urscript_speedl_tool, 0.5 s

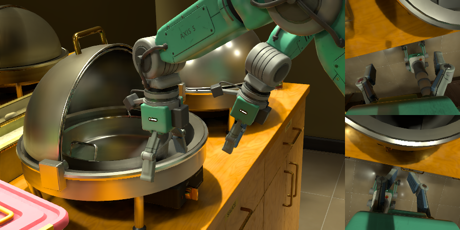R 118 456 1033, -34 92 18, 44 -1 90, 26. L -31 408 835, 0 100 0, 46 0 89, 116. Camera 619, -1 34 94, 100 4 0

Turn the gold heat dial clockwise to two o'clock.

speedl(in_tool([0.002, -0.060, 0.073, 0.01, 0.18, -0.01]), a=5) # right
rq_move(208) # right
speedl(in_tool([0.000, 0.005, -0.001, 0.00, 0.00, 0.00]), a=5) # left
rq_move(0) # left
